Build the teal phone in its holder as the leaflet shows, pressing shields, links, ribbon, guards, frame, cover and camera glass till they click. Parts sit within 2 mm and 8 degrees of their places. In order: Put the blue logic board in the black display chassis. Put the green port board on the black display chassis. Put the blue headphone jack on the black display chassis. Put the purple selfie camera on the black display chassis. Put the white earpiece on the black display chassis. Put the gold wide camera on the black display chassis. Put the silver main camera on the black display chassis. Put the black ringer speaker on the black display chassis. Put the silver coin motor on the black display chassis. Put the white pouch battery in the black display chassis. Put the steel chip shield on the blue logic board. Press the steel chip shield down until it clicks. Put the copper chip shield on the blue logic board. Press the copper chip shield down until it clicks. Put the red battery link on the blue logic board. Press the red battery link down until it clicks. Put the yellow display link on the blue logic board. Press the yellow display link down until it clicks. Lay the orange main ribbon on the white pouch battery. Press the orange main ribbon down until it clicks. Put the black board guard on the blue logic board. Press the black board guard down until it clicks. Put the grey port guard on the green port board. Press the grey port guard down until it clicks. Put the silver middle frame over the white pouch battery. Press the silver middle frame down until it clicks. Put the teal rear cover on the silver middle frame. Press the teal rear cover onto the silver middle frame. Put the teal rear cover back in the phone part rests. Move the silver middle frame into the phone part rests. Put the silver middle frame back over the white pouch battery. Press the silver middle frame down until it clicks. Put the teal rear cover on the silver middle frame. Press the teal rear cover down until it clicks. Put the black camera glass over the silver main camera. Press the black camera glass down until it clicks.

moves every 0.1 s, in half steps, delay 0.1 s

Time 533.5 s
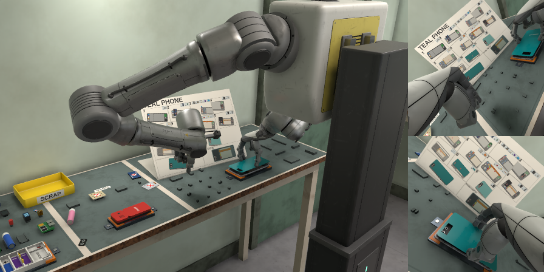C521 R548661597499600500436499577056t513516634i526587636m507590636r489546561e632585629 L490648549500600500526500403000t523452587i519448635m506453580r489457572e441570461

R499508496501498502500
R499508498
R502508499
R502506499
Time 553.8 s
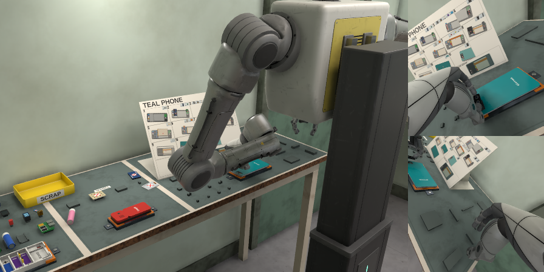C521 R613649651501600500410501543048t513519634i526583636m507582636r489544571e691540613 L537662584507599509567502426011t517468622i518429624m507453576r489456567e496618491

L499506496
L499502498500498500500
hold
hold
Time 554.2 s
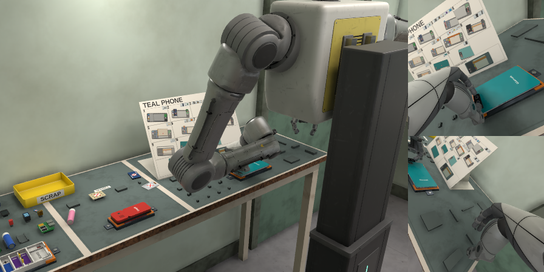C521 R612649650501600500410501543048t513519634i526583636m507582636r489544571e691540613 L537663584507599509568502427011t517468622i518429624m507453576r489456567e496618491

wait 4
L499498496
hold
hold
hold
L501504491
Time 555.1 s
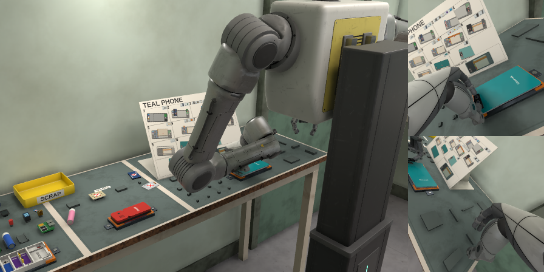C521 R612649650501600500410501543048t513519634i526583636m507582636r489544571e691540613 L537663584507599509568502427011t517468622i518429624m507453576r489456567e496618491

L503510489502498499500
L503512491
L501510496
L499508498
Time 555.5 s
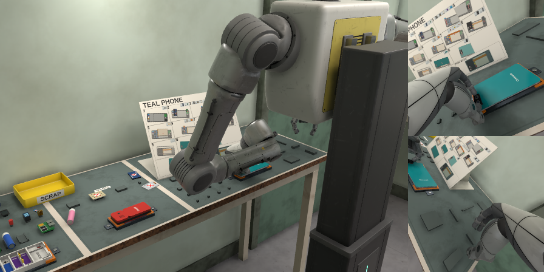C521 R613649650501600500410501543048t513519634i526583636m507582636r489544571e691540613 L537665583507599510569502427011t517468622i518429624m507453576r489456567e497619489

L499506498
hold
L499502496t500498500i500501500m500500499
Lt499500500i500499500m500500501r500500501
